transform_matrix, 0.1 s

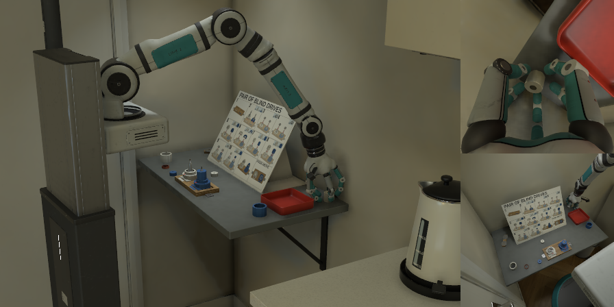R 657 -264 25, 25 -10 -96, 36 93 0, 48, tips 0 -32 146, 31 -10 146, 19 26 147, -19 26 146, -31 -10 147. Base. Camera -678 -1673 792, 53 79 -31, 83 -56 -1
matrix: -0.898 0.358 0.255 0.657 0.344 0.934 -0.097 -0.264 -0.273 0.000 -0.962 0.025; gripper: 0.048; thumb: 0.000 -0.032 0.146; index: 0.031 -0.010 0.146; middle: 0.019 0.026 0.147; ring: -0.019 0.026 0.146; little: -0.031 -0.010 0.147
base: 0.000 0.000 0.000

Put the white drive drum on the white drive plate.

matrix: -0.898 0.358 0.255 0.657 0.344 0.934 -0.098 -0.263 -0.273 0.000 -0.962 0.025; little: -0.031 -0.009 0.147
